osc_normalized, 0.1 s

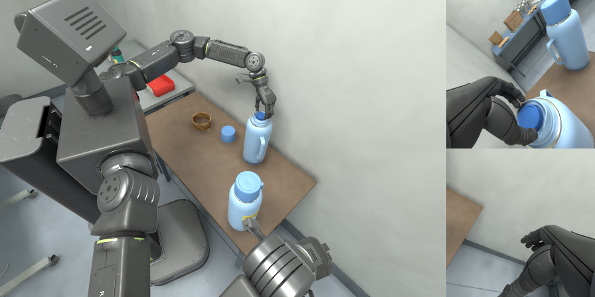R 358 -442 399, 0 0 -100, 100 0 0, 81, tips 13 -10 103, 18 89 104, 3 90 105, -11 90 102, -24 88 86. L 577 68 312, 0 0 -100, -17 98 0, 44, tips 13 -11 105, 20 -69 105, 5 -67 106, -9 -34 56, -18 -33 50. Base. Camera 186 -461 872, 24 58 -78, 93 -38 0

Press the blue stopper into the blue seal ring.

[0.000, 0.000, 0.000, 0.000, 0.000, 0.000, -1.00, 0.000, 0.000, 0.000, 0.000, 0.000, 0.000, 0.000, 0.000, 0.000, 0.000, 0.000, 0.000, 0.000, 0.000, 0.000, 0.000, 0.000, 0.000, 0.000, 0.000, 0.000, 0.44, 0.000, -0.009, 0.000, 0.000, 0.013, -0.003, 0.000, 0.016, 0.000, 0.000, 0.000, 0.000, 0.000, 0.000, 0.000, 0.000, 0.000, 0.000]
